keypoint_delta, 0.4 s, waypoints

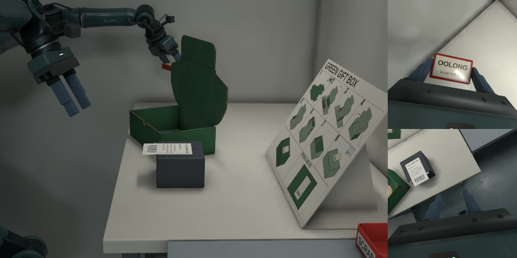R -232 278 1012, 49 87 -11, -20 -1 -98, 50. L -59 328 1748, 46 82 34, 60 0 -80, 90. Base. Camera 487, 1 30 95, 100 -2 0

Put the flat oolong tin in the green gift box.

R501500501499501500500500500 L500500501498501503503501496 B497496505
